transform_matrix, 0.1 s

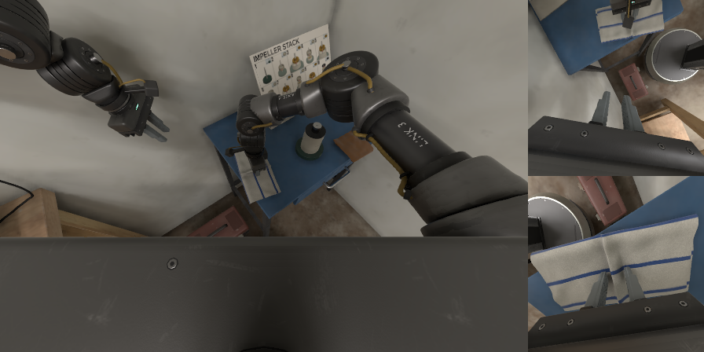R 478 33 814, 0 0 -100, 94 33 0, 30. L 458 287 1052, 15 -21 -97, -99 6 -16, 22. Base. Head 0 62. Camera 114 0 1440, 47 0 -88, 0 -100 0
right matrix: -0.333 0.943 0.003 0.478 0.943 0.333 0.000 0.033 -0.001 0.002 -1.000 0.814; gripper: 0.030
left matrix: -0.091 -0.985 0.146 0.458 -0.976 0.059 -0.209 0.287 0.197 -0.161 -0.967 1.052; gripper: 0.022
base: 0.000 0.000 0.000
head: -0.001 1.081

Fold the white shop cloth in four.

right matrix: -0.333 0.943 0.002 0.478 0.943 0.334 0.000 0.033 -0.001 0.002 -1.000 0.811; gripper: 0.023
left matrix: -0.091 -0.985 0.145 0.459 -0.976 0.059 -0.209 0.287 0.197 -0.161 -0.967 1.052
